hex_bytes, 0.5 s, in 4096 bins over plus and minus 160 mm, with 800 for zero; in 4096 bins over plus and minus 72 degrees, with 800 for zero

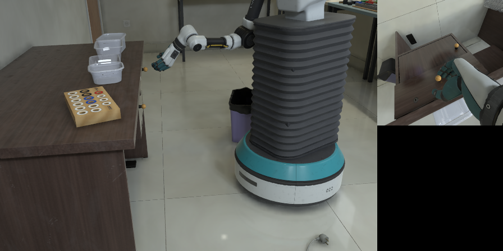R -171 472 1780, -78 28 56, -17 76 -62, 43, tips 15 18 124, 21 76 125, 4 76 126, -12 77 122, -27 79 109. Base. Camera 1141, -1 42 91, 100 3 0

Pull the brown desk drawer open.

8E38A69048253FE4358CC800800800800800800800800800800800800800800800800800800
